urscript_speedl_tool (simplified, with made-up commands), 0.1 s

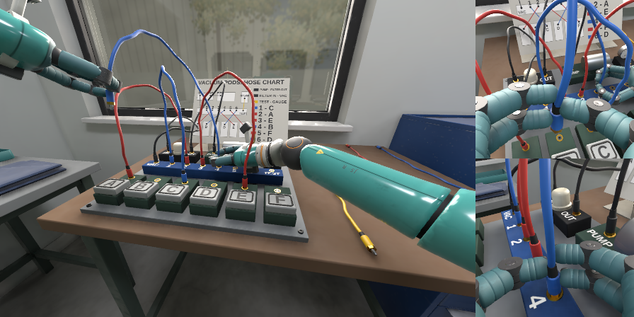R -66 180 435, -83 24 50, 53 6 85, 3, tips 0 -12 129, 12 6 130, -12 10 129. L -236 -3 328, 37 46 81, 90 3 -43, 2, tips 0 12 130, 12 -5 131, -12 -9 130. Base. Head 0 23. Camera 250, 0 39 92, 100 0 0

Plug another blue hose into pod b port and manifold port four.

right: speedl(in_tool([-0.001, -0.004, -0.003, 0.00, 0.00, 0.00]), a=5)
right: rq_move(212)
right: set_thumb([0.000, -0.015, 0.011])
right: set_index([0.000, 0.018, 0.000])
right: set_middle([0.000, 0.008, 0.010])
left: speedl(in_tool([0.000, 0.000, 0.000, 0.00, 0.00, 0.00]), a=5)
left: rq_move(255)
left: set_thumb([0.000, 0.000, 0.000])
left: set_index([0.000, 0.000, 0.000])
left: set_middle([0.000, 0.000, 0.000])
set_base([0.000, 0.000, 0.00])
set_head([0.00, 0.00])
